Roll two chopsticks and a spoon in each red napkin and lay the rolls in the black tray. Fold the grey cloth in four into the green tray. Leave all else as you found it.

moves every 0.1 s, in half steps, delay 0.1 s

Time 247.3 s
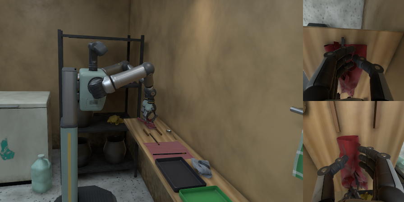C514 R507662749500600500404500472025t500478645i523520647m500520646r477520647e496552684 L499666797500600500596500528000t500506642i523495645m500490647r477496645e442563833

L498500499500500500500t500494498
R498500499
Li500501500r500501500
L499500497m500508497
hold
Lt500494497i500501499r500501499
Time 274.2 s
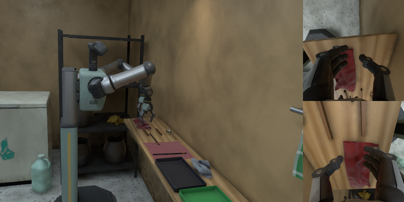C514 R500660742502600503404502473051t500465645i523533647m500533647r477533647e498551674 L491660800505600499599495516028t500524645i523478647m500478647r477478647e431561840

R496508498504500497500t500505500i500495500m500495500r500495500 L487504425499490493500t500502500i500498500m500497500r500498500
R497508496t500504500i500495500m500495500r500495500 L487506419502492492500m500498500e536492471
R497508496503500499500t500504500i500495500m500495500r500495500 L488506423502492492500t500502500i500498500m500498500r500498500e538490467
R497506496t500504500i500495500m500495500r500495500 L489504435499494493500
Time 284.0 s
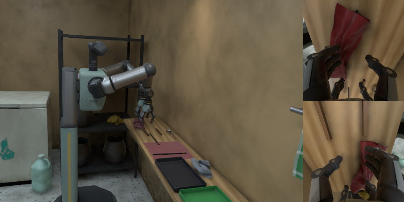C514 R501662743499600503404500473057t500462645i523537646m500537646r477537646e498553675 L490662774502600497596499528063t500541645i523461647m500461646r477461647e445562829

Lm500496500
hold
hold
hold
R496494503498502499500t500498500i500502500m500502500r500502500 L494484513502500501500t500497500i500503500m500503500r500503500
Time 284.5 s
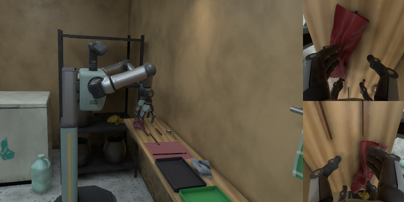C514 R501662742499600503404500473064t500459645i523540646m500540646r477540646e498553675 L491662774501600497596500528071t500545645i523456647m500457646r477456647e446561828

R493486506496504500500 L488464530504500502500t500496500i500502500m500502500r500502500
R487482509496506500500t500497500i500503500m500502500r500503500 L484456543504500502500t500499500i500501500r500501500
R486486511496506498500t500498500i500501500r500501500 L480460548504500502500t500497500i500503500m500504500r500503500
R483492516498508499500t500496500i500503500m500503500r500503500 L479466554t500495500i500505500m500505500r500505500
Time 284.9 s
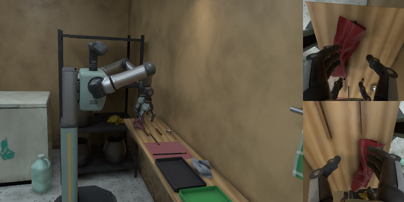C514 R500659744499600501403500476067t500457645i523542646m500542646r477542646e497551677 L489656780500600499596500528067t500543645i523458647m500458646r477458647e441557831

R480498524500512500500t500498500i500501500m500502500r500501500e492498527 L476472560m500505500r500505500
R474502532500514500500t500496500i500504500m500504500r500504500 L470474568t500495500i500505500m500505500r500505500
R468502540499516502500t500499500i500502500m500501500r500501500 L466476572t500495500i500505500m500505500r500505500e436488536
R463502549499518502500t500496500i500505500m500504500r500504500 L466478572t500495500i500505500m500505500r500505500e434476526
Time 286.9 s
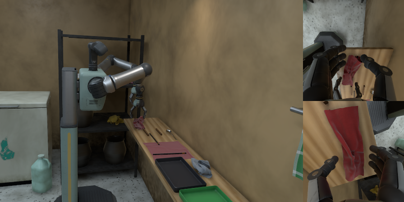C514 R481658760499600500400499500076t500452645i523546647m500546647r477546647e493554693 L471644813500600500598500520035t500527645i523474647m500474647r477474646e409554848

R486496445499488497500t500508500i500492500m500492500r500492500 L495528454500518500500
R487498452499490497500t500508500i500490500m500490500r500490500 L494526457500516500500t500496500i500502500m500502500r500502500
R490502460500494500500t500507500i500489500m500489500r500489500 L496526461500512500500t500498500i500503500m500503500r500503500
R494506466500496500500t500508500i500489500m500490500r500490500 L498524466500510500500i500501500m500501500r500501500
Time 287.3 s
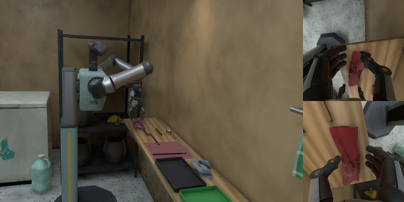C514 R478657749500600500400500493058t500460645i523536647m500536647r477536647e495551685 L471650804500600500600500508031t500525645i523475647m500476646r477476646e415554846

R492508470i500495500m500495500r500495500 L500522467500510500500t500495499i500503500m500503500r500503500
R490510473500498500500t500506500i500495500m500495500r500495500 L501522470501508498500t500499500m500502500r500502500
R492512474t500505500i500495500m500495500r500495500 L500522471500508500500t500498500i500502500
R493514477500498500500t500505500i500495500m500495500r500495500 L499520473500506500500t500500501
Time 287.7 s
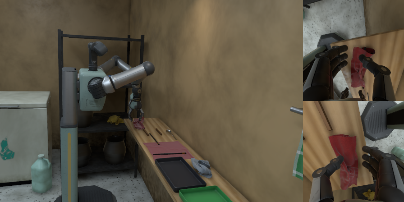C514 R477659743500600500400500491044t500467645i523528647m500528647r477528647e496551681 L471655798500600500600500501027t500523644i523478646m500478646r477478646e421555843

R492514479t500505500i500495500m500495500r500495500 L501520474500506500500t500499500i500501500m500501500r500501500
R493512481500498500500t500505500i500495500m500495500r500495500 L501520478498506499500t500495499i500503500m500503500r500503500
R497510483t500505500i500495500m500496500r500496500 L500516482498504499500t500500501i500501500m500501500r500501500
R497508488t500506500i500497500m500497500r500497500 L498510486500504500500t500501500
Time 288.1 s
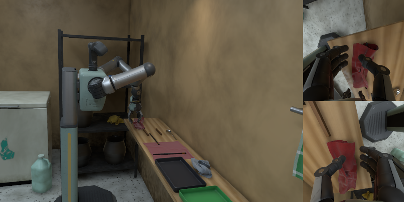C514 R476661740500600500401500490034t500471645i523523647m500523647r477523647e497552679 L472659793500600500600500498024t500521644i523479646m500480646r477479646e425556842

Rt500501500i500499500m500499500r500499500
Rt500504499i500498500m500498500r500498500 L499502497t500501500
Rt500502500i500499500m500499500r500499500 L498502499
Rt500503500
R501506498502500496500t500502500 L498510499
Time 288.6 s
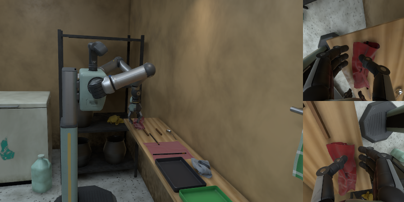C514 R476662739500600500401500490026t500477645i523520647m500521647r477521647e497553678 L472660792500600500600500496025t500522645i523479646m500479646r477479646e426556841

R504514500503500488500t500500499i500501500m500501500r500501500 L503526499t500496499i500502500m500502500r500502500
R505520503506500483500t500497500i500503500m500503500r500503500 L504538497t500499500i500501500m500501500r500501500
R507522503508500479500i500504500m500504500r500504500 L504540500r500500501e518514495
R504522502506500483500 L503536499t500496499i500502499m500502499r500502499
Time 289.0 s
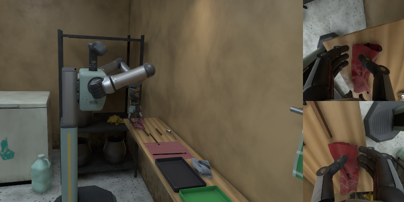C514 R478666740512599504401512490029t500476645i523523647m500523647r477523647e497553682 L473667792499600500600501496023t500521645i523480646m500480646r477480647e429560841

R498520499503500488500 L499528497t500499500i500501500m500501500r500501500
R497520496503500493500 L498522499
R499518497503500495500t500499500 L500518500t500496499i500502500m500502500r500503500
R498516499502500496500 L499516497t500499500i500502500m500502500r500502500
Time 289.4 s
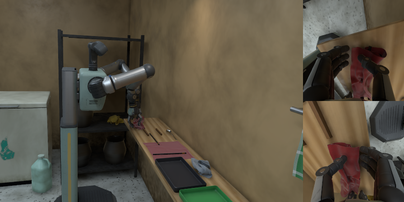C514 R478669740518598506402518490032t500475645i523524647m500524647r477525647e497555685 L473671793500600500600500496021t500519644i523481646m500481646r477481646e431562841

R498512499 L499510497t500498500i500501500m500501500r500501500
R499508497501500498500 L499506497t500501501
Lt500499500i500501500m500501500r500501500
Lt500495498i500503499m500503499r500503499
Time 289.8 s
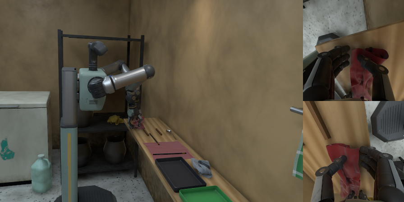C514 R478671740520598507403520491033t500474645i523524646m500524647r477525647e497557686 L473673792500600500600500496017t500518644i523483646m500483646r477483646e432563841

Rt500501500i500499501m500498500r500498500
R501504498t500502500i500500501m500499500r500499500 Lt500493498i500504499m500504499r500504499
Rt500506498i500498499m500497499r500497499 Lt500494498i500504499r500504499
Rt500510497i500495499m500495499r500495499 Lm500503500
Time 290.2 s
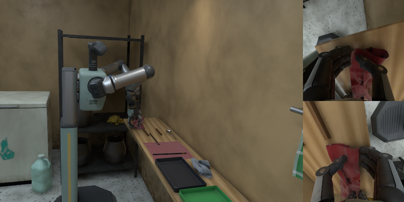C514 R478671740519598506402520491031t500475645i523523646m500523647r477524647e497557686 L473673792500600500600500496009t500512642i523486645m500486645r477486645e432563841

R501504498t500510497m500494499r500494499 Lt500496499i500503500m500503500r500503500
R503502499i500496500e496492500 L501502498
R504500500t500506499i500497500m500496499r500496499e496492500 L503502499t500500501m500501500
R504498500i500497500m500497500r500497500 L503502499t500498500i500502500m500502500r500502500
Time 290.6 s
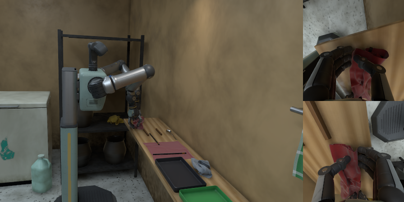C514 R479671740520598507403520490014t500485642i523518645m500517645r477518645e496556686 L473673792500600500600500496002t500508641i523489645m500489645r477489645e432564840

R505498498t500504500i500497500m500497500r500497500 L504502497t500500501i500501500m500501500r500501500
R507500499t500503500i500497500m500497500r500497500 Lt500498500i500502500m500502500r500502500
R507500499t500503500i500497500m500497500r500497500 L503502499t500497499i500502500m500503500r500503500
R504500500t500503499i500497499m500497499r500496499 L503502499t500496499i500502500
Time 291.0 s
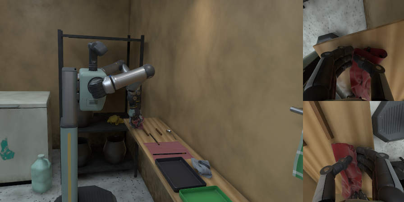C514 R480671740520598507403520490007t500489642i523514645m500514645r477514645e497556685 L474673792500600500600500496000t500507642i523491645m500490645r477491645e432564840

R506498501t500503499i500497499m500497499 L504502497i500502500
R507500499t500503500i500497500m500497500r500497500 Li500502500m500503499r500502499
R505500498t500502500m500498500r500498500 L503502499t500496499i500502500m500504499
Rt500502500i500498500m500498500r500498500
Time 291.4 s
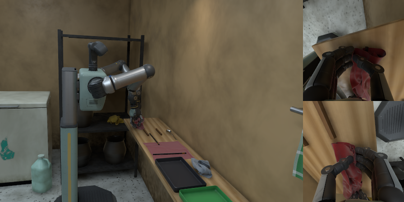C514 R482671740520598507403520490002t500492641i523512645m500511645r477512645e497555685 L474673792500600500600500496000t500506642i523493645m500490645r477493645e433564840

Rt500503500i500498500m500497500r500497500 Lm500505499r500501500
Ri500498500 Li500501500r500502500
Ri500498500 Lt500496498
R500502500t500503499i500497500m500496499r500497499 Li500501500
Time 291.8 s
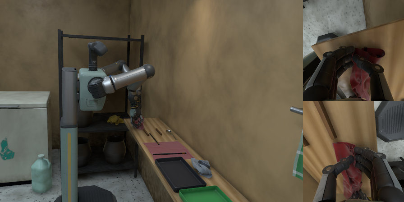C514 R482670740520598507403520490000t500493642i523509645m500510646r477509645e497555684 L475673792500600500600500496000t500506642i523494645m500490646r477495644e433563840

Rt500504499 Li500501500
hold
Rm500495499
Rt500504498i500498499r500498500 Lm500506498
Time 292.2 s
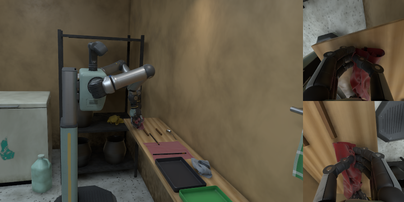C514 R482670740520598507403520490000t500494642i523507645m500511646r477507644e497555684 L475673792500600500600500496000t500506642i523495645m500490646r477496644e433563840

Rm500494498
R499500497t500505498
R501496498499500502500i500499500 L499498497500498500500
R503492499498500504500 L501494498
R504488500497500505500 L503486499501498498500
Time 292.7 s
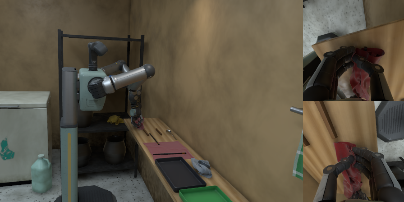C514 R483669740518598506402519490000t500494642i523505644m500511646r477505645e497555683 L475672792500600500600500497000t500506642i523495645m500490646r477496644e433563840

R504484500498500510500r500499500 L504478497
R506480501497500512500m500493498 L504476497500498500500
R508478502497500512500 L505476498500496500500
R505482503498500510500 L504478500
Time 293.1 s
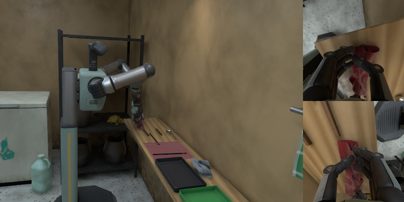C514 R484665741512599504401512490000t500494642i523505644m500511647r477505645e497554681 L476668792500600500600500499000t500506642i523495645m500490646r477496644e432561840

R504486502498500508500 L503484499500498500500
R501492498t500505498 L501492498
hold
hold
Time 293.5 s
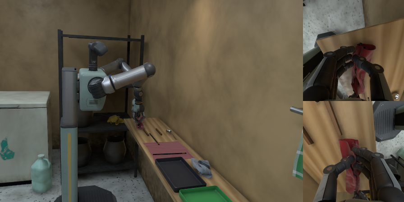C514 R485663741507600503401507490000t500494642i523505644m500511647r477505645e498552678 L477665792500600500600500500000t500506642i523495645m500490646r477496644e431559840

Ri500499500
Rr500499500
hold
R500500500 L501500498
R508494502499498502500 L507492499500498500500e503488493
R516486503497498505500 L514486502500496500500
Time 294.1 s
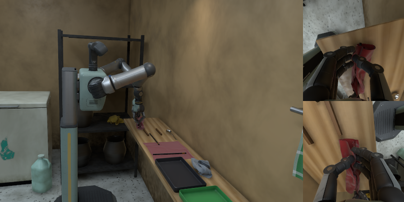C514 R485662742506600502401506489000t500494643i523504644m500511647r477504645e497552678 L478664792500600500600500501000t500506642i523495645m500490646r477496644e431559839

R522482501497498507500 L521482503500494500500
R525480503497496507500 L526478501500494500500
R526484506497496505500 L528480502500494500500
R526488506498498504500 L527486504500494500500
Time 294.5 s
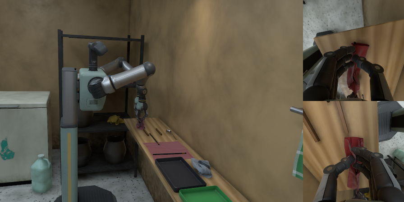C514 R490658742501600500401501487000t500494643i523504644m500511647r477504645e497551677 L483660793500600500600500505000t500506642i523495645m500490646r477496644e432557838

R529494505499498502500 L529490505500494500500
R531498506 L531494506500494500500
R532500506503496499500 L533496505501494498500
R532500506e496494503 L533498505501494498500
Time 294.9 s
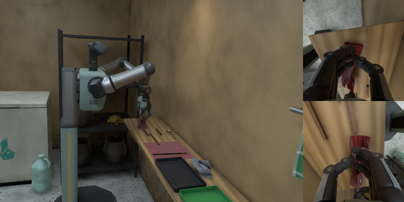C514 R497657744500600500401500485000t500494643i523504644m500511647r477504645e497551677 L489658794500600499600500509000t500506642i523495645m500490646r477495644e435556836

R531500504500498500500e496496509 L533498505
R531498506 L532498506500496500500
R526500506500498500500 L528498507500496500500
R521500503 L521500503500496500500
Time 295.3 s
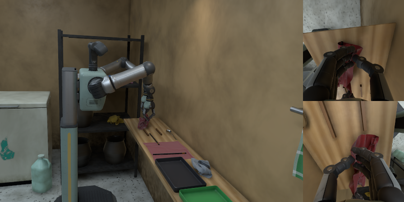C514 R505656746500600500401500483000t500494643i523504644m500511647r477504645e497551679 L498657796500600499599500513000t500506642i523495645m500490646r477495644e439556832

R511500501 L511500501
hold
hold
hold
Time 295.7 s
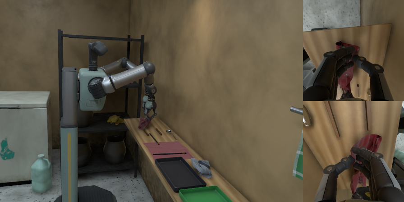C514 R506656746500600500401500483000t500494643i523504644m500511647r477504645e497551679 L499657796500600499599500514000t500506642i523495645m500490646r477495644e440557831

hold
hold
R508502502501498498500 L506502501501498498500
R518504504501496498500 L514504504501496498500
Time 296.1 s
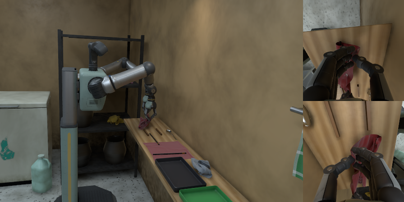C514 R507656746500600500401500483000t500494643i523504644m500511647r477504645e497551679 L499657796500600500599500514000t500506642i523495645m500490646r477495644e440557831

R526504506501496498500 L518506504501496498500
R530506507502496496500 L522506506502496496500
R531506508502494496500 L523504507502494496500
R531506508500494496500 L523506507502492496500
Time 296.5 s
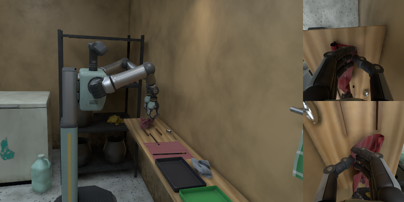C514 R514657748502600501402502479000t500494643i523504644m500511647r477504645e497552681 L505658798502600501598498518000t500506642i523495645m500490646r477495644e442558830

R531506508500496496500 L523508507502494496500e512500488
R531506508502496496500t500506498 L522508506502496496500
R528506507503496495500 L520506505501496494500
R526508506503498495500m500492497 L515510505501496494500
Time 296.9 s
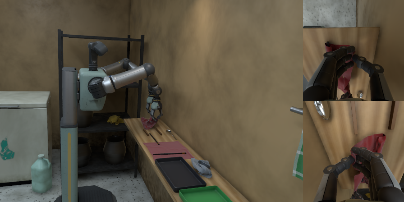C514 R521658750505600502403505476000t500494643i523504644m500511647r477504645e496554684 L510660800505600502597495522000t500506642i523495645m500490646r477495644e444559828

R523512507503498495500i500499500 L515510505503496495500
R523514507501498494500r500499499 L515512505503496495500
R524516505501498494500 L514514502501496494500
R522516504503498495500m500491497 L514516504501496494500
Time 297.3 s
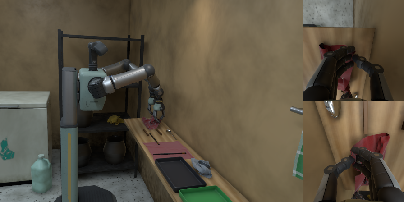C514 R527661752509600503404509474000t500494643i523504644m500511647r477504644e497556686 L514662801509600503596490525000t500506642i523495645m500490646r477495644e445561828

R520514505503498495500r500499500 L512514503
R518514504503498495500 L511512501502498496500
R514514504 L511512501503498495500
R513510502502500496500t500506497 L508510502503498495500
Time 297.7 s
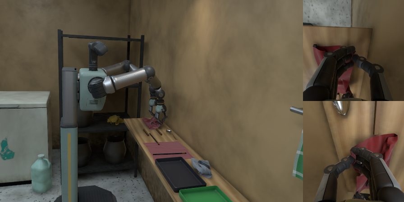C514 R531664753512599504405513473000t500494643i523503644m500511647r477504645e497559687 L517665802512599504596487527000t500506642i523495645m500490646r477495644e446562828

R506506501 L504506502
hold
hold
hold
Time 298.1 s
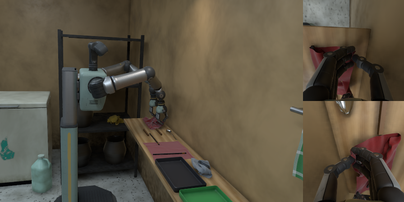C514 R532665754513599505405514473000t500494643i523503644m500511647r477504645e497559688 L517666802513599505595486527000t500506642i523495645m500490646r477495644e446563828

hold
hold
hold
hold
L497512496501500498500
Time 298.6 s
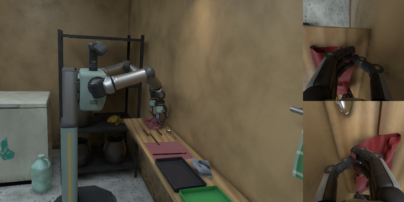C514 R532665754513599505405514473000t500494643i523503644m500511647r477504645e497559688 L517666802513599505595486527000t500506642i523495645m500490646r477495644e446563828

L497522496500500496500
L498522499500500496500
L498514499503500495500
L496508498t500498500i500499500m500504499r500499501
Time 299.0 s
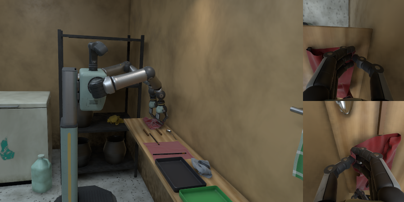C514 R532665754513599505405514473000t500494643i523503644m500511647r477504645e497559688 L517669802516599505595484527000t500506642i523495645m500490646r477495644e446565829

R499500497 L496504498502500496500t500504502i500496501m500501500r500495502
L496502498500500496500t500509503i500492502m500497501r500492502
L495500497t500507502i500495501m500499500r500495501
L495500497501500498500t500509502i500494501m500495500r500494501
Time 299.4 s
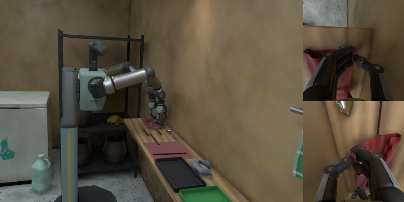C514 R532665754513599505405514473000t500494643i523503644m500511647r477504645e497559687 L517670802519598506594480527004t500510644i523490646m500489647r477490646e445565830

L495498497t500503501i500498500m500499500r500498500
L492486498t500505500i500496500m500496500r500495500
L489472499498500504500t500502500i500498500m500499500r500498500
L486460502498500508500t500504500i500496500m500496500r500496500
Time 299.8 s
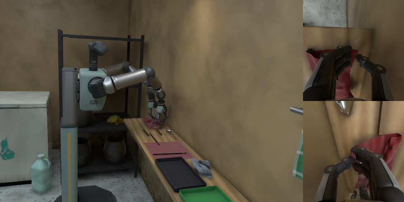C514 R532665754513599505405514473000t500494643i523503644m500511647r477504645e497559687 L516668802519598506594480527012t500516645i523486646m500486647r477486646e444564831

L484454506498500508500t500502500i500498500m500498500r500499500
L479462508498500510500t500505500i500495500m500495500r500496500e487472500
Re495492506 L472470509498500510500t500502500i500498500m500498500r500498500
L462478511498500510500t500504500i500496500m500496500r500495500
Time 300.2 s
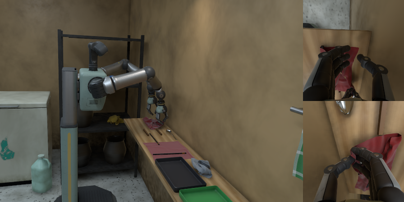C514 R532665754513599505405514473000t500494643i523503644m500511647r477504645e497559688 L512659804513599504595487527020t500519645i523482646m500482647r477483647e441558831

L451482514497500512500t500501500i500499500m500499500r500498500
L444484516497500512500t500505500i500496500m500496500r500495500
L442486515497500512500t500502500i500499500m500498500r500499500
L450488512496500509500t500505500i500496500m500495500r500496500
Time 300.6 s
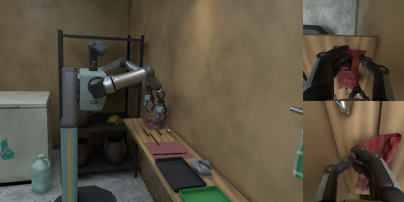C514 R532665754513599505405514473000t500494643i523503644m500511647r477504645e497558688 L501655807505600502596495527026t500523645i523479646m500479647r477479647e434556836

L459492512498500508500t500507500i500493500m500493500r500494500
L475496506t500510500i500490500m500491500r500490500
Lt500511500i500489500m500489500r500489500
Lt500512500i500488500m500489500r500488500
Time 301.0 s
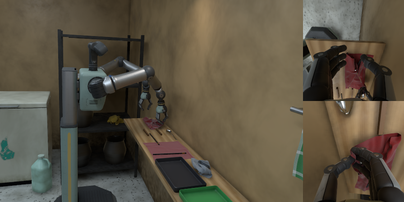C514 R532665754513599505405514473000t500494643i523503644m500511647r477504645e497558688 L494653809500600500596500527038t500529645i523473646m500473647r477473647e430555838

Lt500512500i500488500m500488500r500488500
Lt500510500i500491500m500491500r500491500
hold
hold
